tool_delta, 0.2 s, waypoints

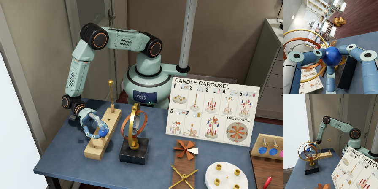R -170 790 764, 70 13 -70, -11 99 7, 30, tips 0 -16 144, 23 13 145, -23 13 146. Base. Camera 1769, 1 60 80, 100 -1 0

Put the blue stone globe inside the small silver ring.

R448461514513471497486t500515492i473488485m527488486 B499500500
